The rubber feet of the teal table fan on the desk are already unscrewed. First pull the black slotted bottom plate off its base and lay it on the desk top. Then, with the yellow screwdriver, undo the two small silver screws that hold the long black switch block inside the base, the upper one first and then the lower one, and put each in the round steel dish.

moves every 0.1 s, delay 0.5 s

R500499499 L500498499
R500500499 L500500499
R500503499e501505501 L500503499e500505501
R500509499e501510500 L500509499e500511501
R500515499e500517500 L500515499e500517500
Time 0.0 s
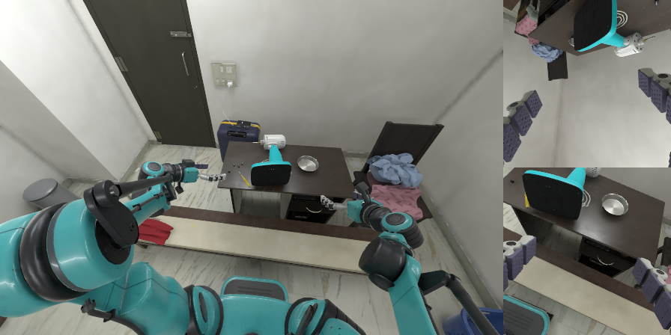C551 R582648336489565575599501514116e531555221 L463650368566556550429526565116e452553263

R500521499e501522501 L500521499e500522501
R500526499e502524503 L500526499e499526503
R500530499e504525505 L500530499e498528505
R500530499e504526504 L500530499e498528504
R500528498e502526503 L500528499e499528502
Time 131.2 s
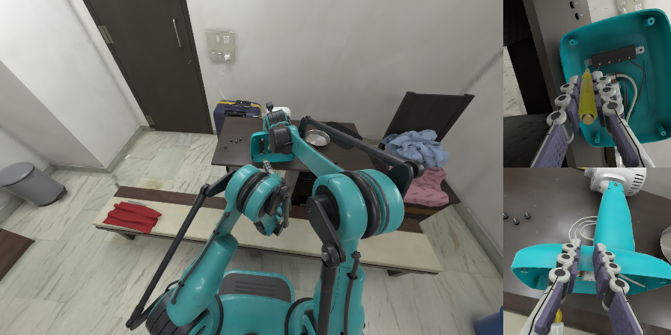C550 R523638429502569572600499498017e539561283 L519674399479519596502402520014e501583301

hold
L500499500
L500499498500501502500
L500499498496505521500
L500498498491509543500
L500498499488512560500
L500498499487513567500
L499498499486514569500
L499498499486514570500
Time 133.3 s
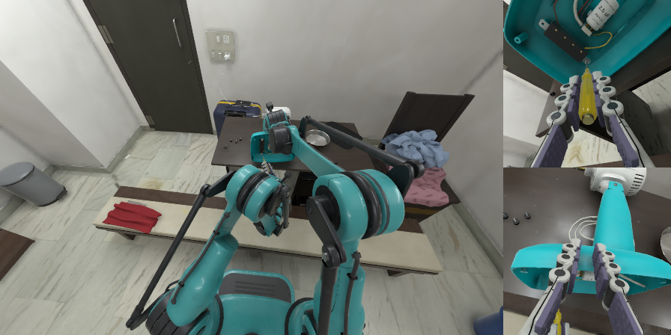C550 R523638428502569572600499498017e539561283 L519674399480519596568573500014e501583301

L499499502502498488500
L499499501509492459500
L499499501513488441500
L499499501514487433500
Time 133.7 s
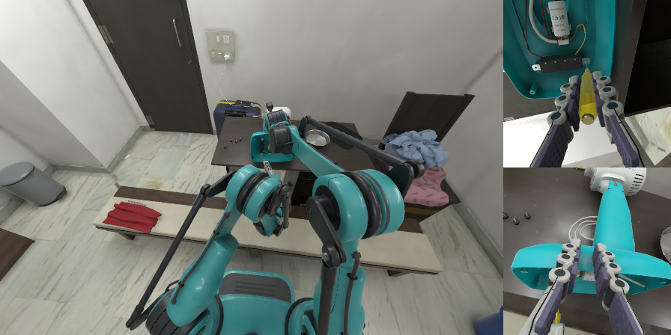C550 R523638428502569572600499498017e539561283 L519674399480519596504598482014e501583301

L499498501514486430500
L499499501515486428500
L499499501515486428500
L499499501515486428500
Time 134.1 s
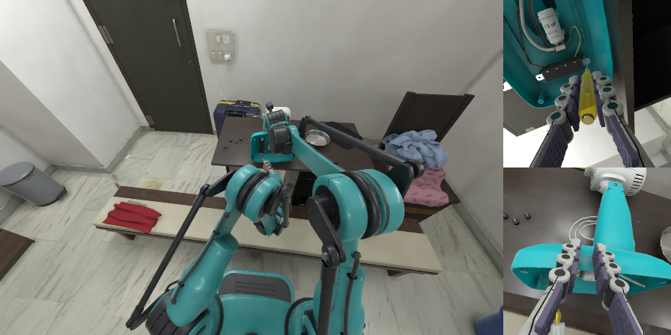C550 R523638428502569572600499498017e539561283 L519674399480519596510598483014e501583301

L499499501514486428500
L499499502514486428500
L499499502514486428500
L499499501514486428500
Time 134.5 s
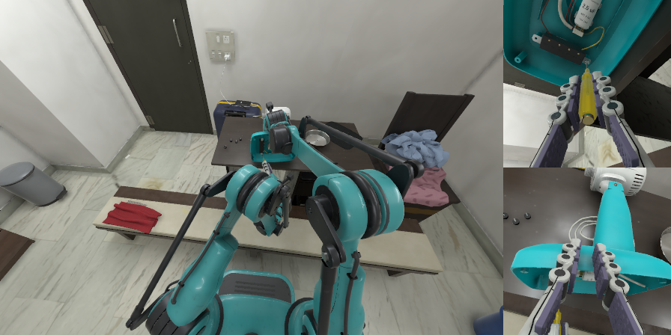C550 R523638428502569572600499498017e539561283 L519674399480519596577563504014e501583302

L499499501515486428500
L499500501515486428500
L500500502515486428500
L500499501514487432500
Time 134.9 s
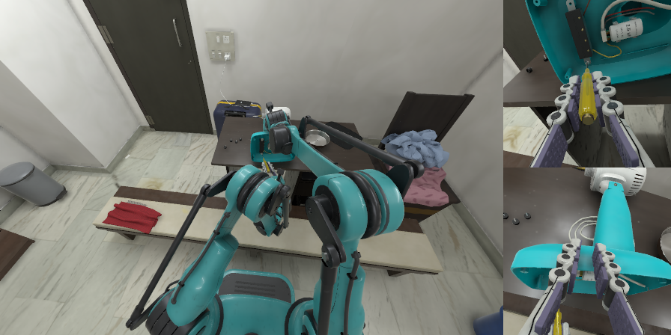C550 R523638428502569572600499498017e539561283 L519674399480519596596487523014e501583301

L500499500510491450500
L500499498505496475500
L500499498498503510500
L500498498492508539500
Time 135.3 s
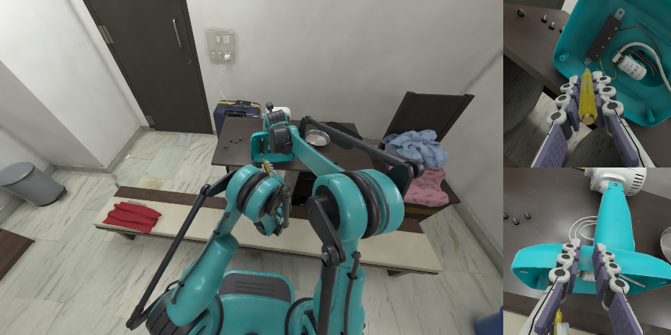C550 R523638429502569572600499498017e539561283 L519674399479519596560425527014e501583302

L499498499488511559500
L499498499486513567500
L499498499486514569500
L500498499486514570500
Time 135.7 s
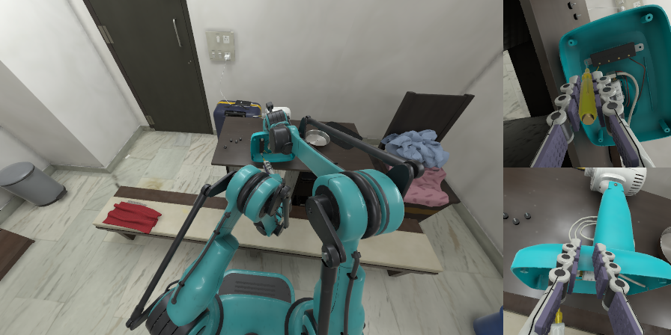C550 R523638428502569572600499498017e539561283 L519674399480519596505402520014e502583301

L500498499486514570500
L500498499486514571500
L500498499486514571500
L500498500486514571500
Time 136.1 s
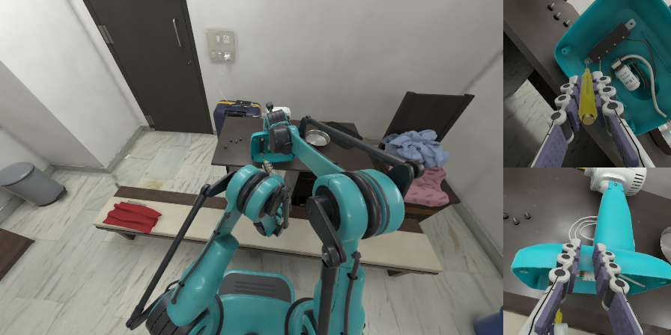C550 R523638428502569572600499498017e539561283 L519674399480519596564428528014e501583301

L500499500486513570500
L499499500486513570500
L500499499486514570500
L500498499486514571500
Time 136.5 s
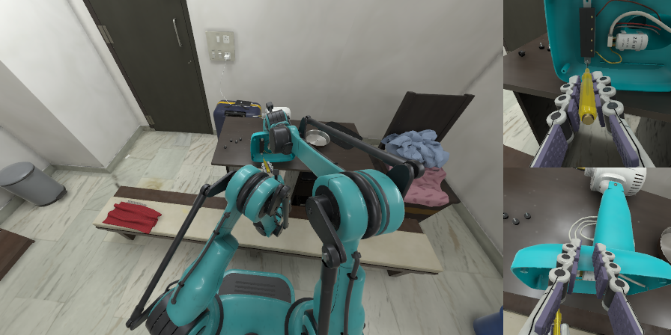C550 R523638428502569572600499498017e539561283 L519674399480519596598501520014e501583301

L500498499486514571500
L500498500487513567500
L499499501490509548500
L499499502495505523500
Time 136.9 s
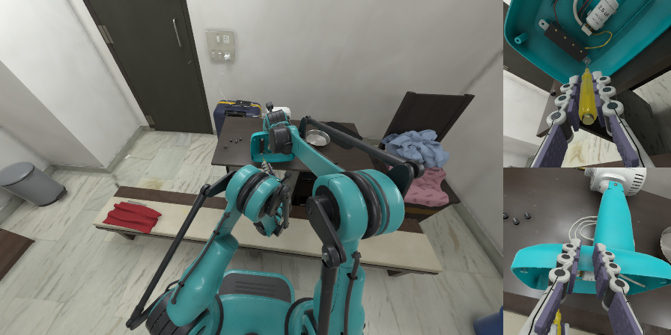C550 R523638428502569572600499498017e539561283 L519674399480519596575567503014e501583301

L499499502502498488500
L499499501508492459500
L500499501512488440500
L499499501514487432500
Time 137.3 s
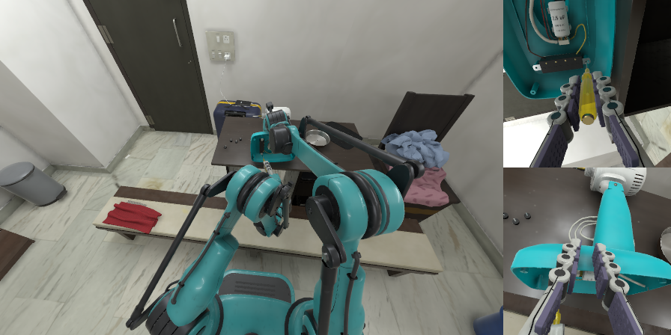C550 R523638428502569572600499498017e539561283 L519674399480519596503598482014e502583301

L499499501515486429500
L499499501515486428500
L499499501514486428500
L499499501514486428500
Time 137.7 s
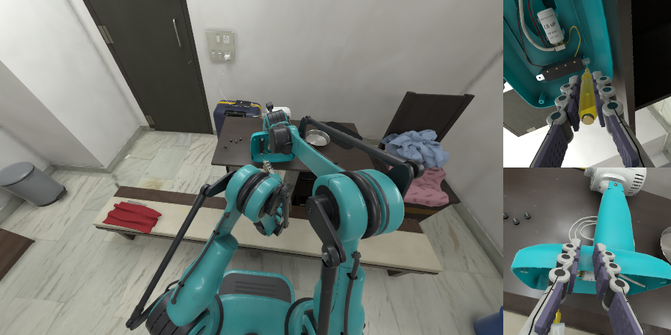C550 R523638428502569572600499498017e539561283 L519674399480519596509598482014e501583301

L499499502514486428500
L499499502515486428500
L499499502515486428500
L499499501515486428500
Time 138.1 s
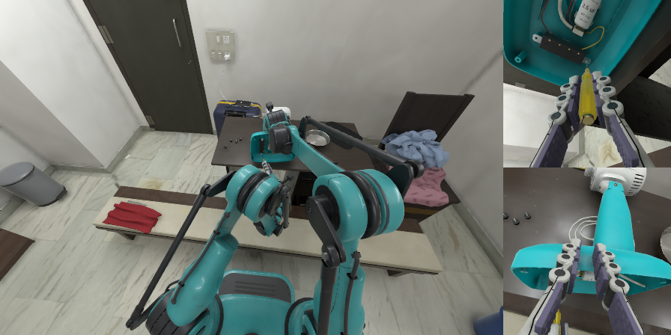C550 R523638428502569572600499498017e539561283 L519674399480519596570571501014e501583301

L499499501515486428500
L500499502515486428500
L500499502515486428500
L500499502514487431500
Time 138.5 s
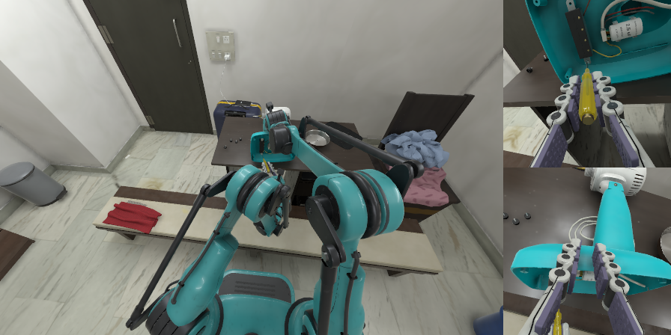C550 R523638429502569572600499498017e539561283 L519674399480519596598497521014e501583301

L499499502510491450500
L499499502506495471500
hold
hold
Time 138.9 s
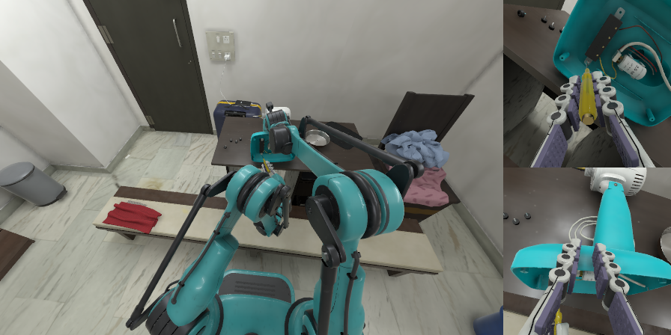C550 R523638428502569572600499498017e539561283 L519674399479519596552419527014e502583301

hold
hold
hold
L500499500
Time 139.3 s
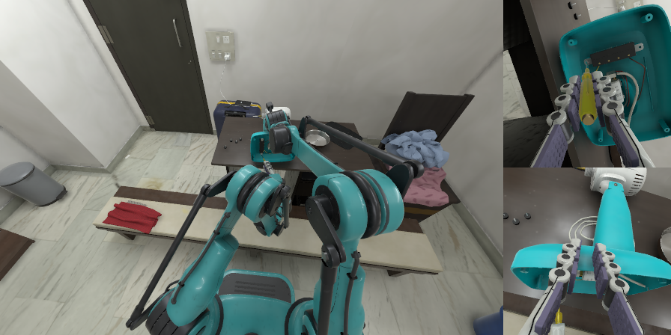C550 R523638429502569572600499498017e539561283 L519674399479519596503402520014e501583301

L500499498499501503500
L500499498496505522500
L500499498491509543500
L499498498488512559500
L499498499486513566500
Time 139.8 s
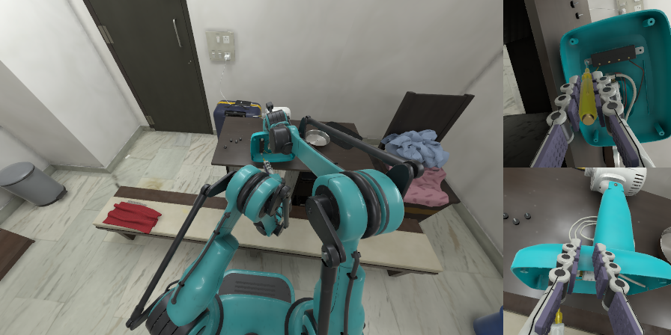C550 R523638429502569572600499498017e539561283 L519674399479519596501402519014e502583301

L499498499486513569500
L499499499486514570500
L500499499486514571500
L500498499486514571500
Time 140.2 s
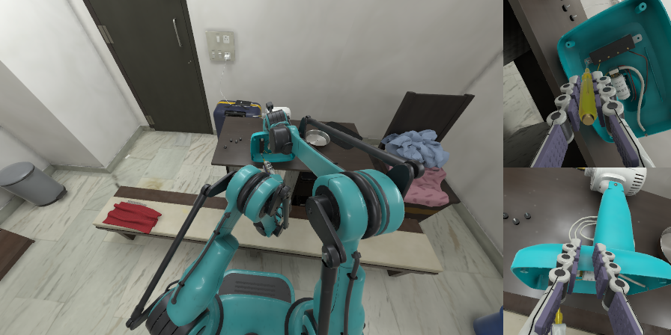C550 R523638428502569572600499498017e539561283 L519674399480519596530408524014e502583301

L500498500486514571500
L499498500486514570500
L499498500486514570500
L499498499486514570500
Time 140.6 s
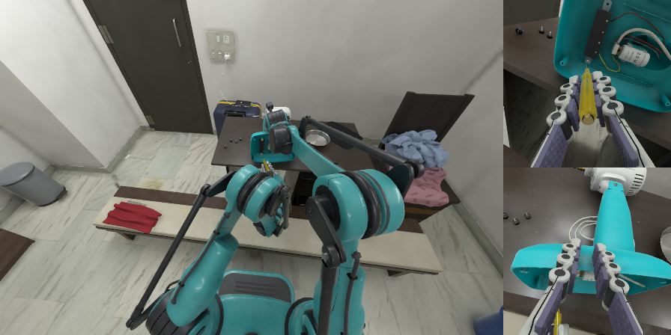C550 R523638428502569572600499498017e539561283 L519674398480519596588461526014e501583301

L500498499486514571500
L500498499486514571500
L500498499486514571500
L500498500487513567500
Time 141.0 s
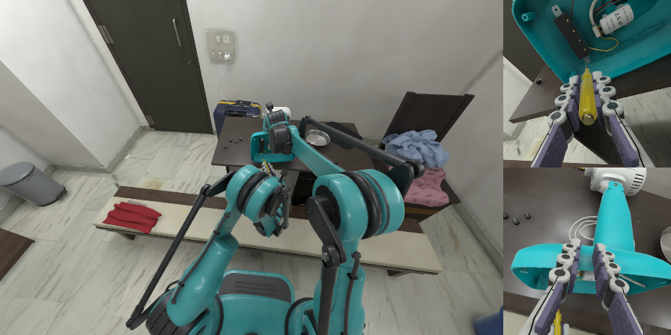C550 R523638428502569572600499498017e539561283 L519674399480519596591541511014e501583301

L500498501491509548500
L499499503496504523500
L499499502502497488500
L499499501508492459500
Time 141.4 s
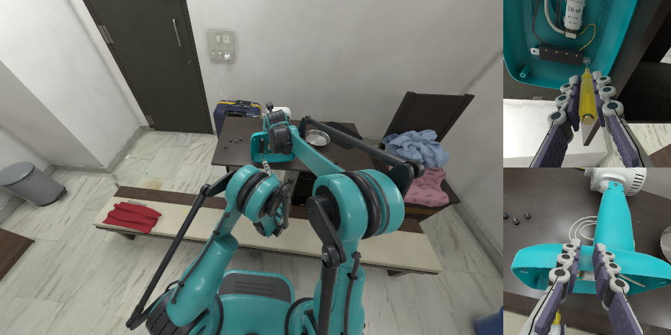C550 R523638428502569572600499498017e539561283 L519674399480519596523596486014e501583301

L499499501512488440500
L499499501514487432500
L499499501514486429500
L499499501514486429500
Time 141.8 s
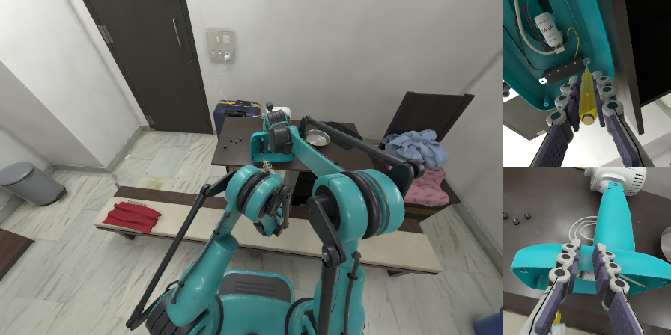C550 R523638428502569572600499498017e539561283 L519674399480519596484596478014e501583301

L499499501515486428500
L499500501515486428500
L499500501515486428500
L500499501514486428500
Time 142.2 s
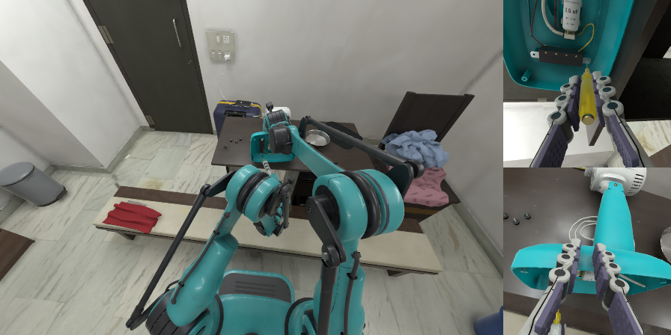C550 R523638428502569572600499498017e539561283 L519674399480519596546588493014e501583301

L500499502514486428500
L500499502514486428500
L500499501515486428500
L500499501515486428500
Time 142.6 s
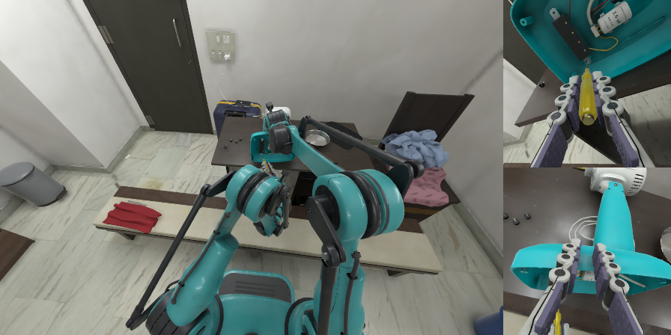C550 R523638428502569572600499498017e539561283 L519674399480518596595528515014e501583301

L500499502515487428500
L500499501514487431500
L500499500511491450500
L500499498505496475500
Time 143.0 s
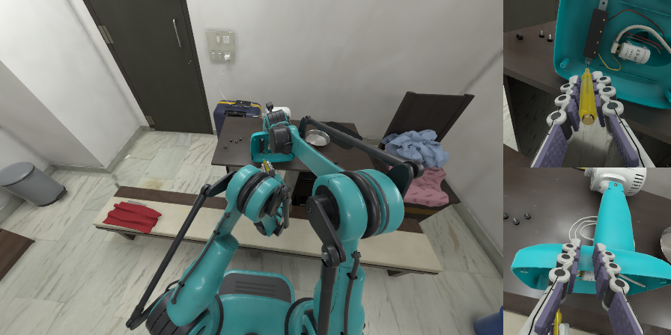C550 R523638429502569572600499498017e539561283 L519674399479519596581449528014e502583301

L500499498498503510500
L499498498492508539500
L499498498488511559500
L499498499487513567500
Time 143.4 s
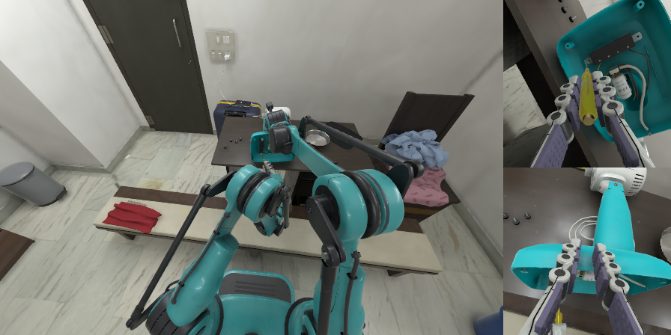C550 R523638429502569572600499498017e539561283 L519674399479519596511403521014e502583301

L500499499486514569500
L500499499486514570500
L499498499486514570500
L499498499486514571500
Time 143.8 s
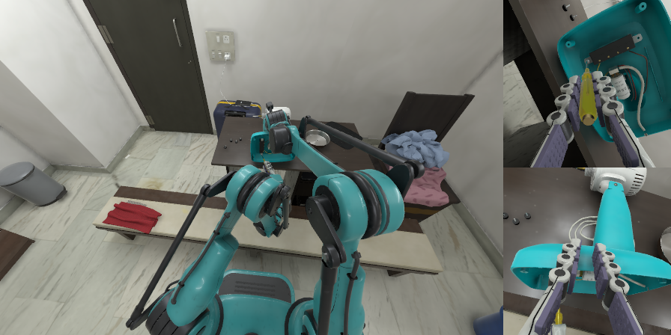C550 R523638428502569572600499498017e539561283 L519674399480519596530408524014e502583301

L499498500486514571500
L499498500486514571500
L500498500486513570500
L500498499486513570500
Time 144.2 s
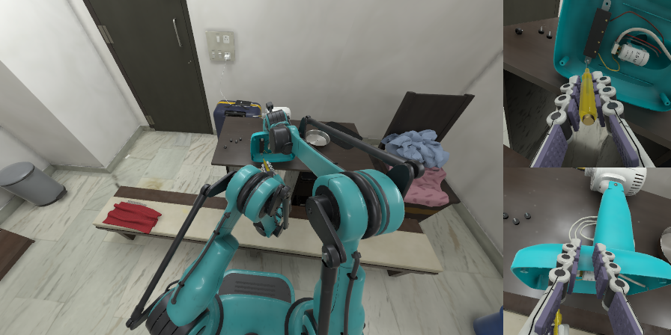C550 R523638428502569572600499498017e539561283 L519674398480519596589461526014e502583301

L500498499486514570500
L500498499486514571500
L500498499486514571500
L500498500487513567500
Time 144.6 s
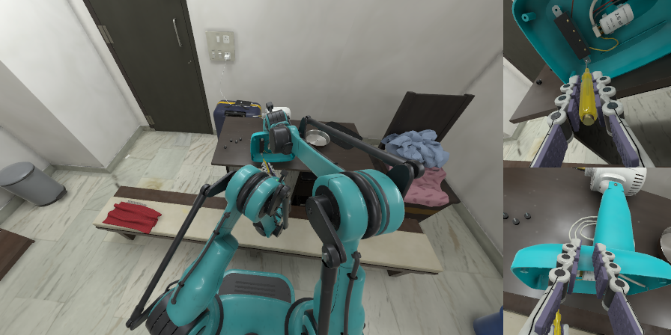C550 R523638428502569572600499498017e539561283 L519674399480519596586551508014e501583301

L500498501490509548500
L499499503495505523500
L499499502502498488500
L499499501508492459500
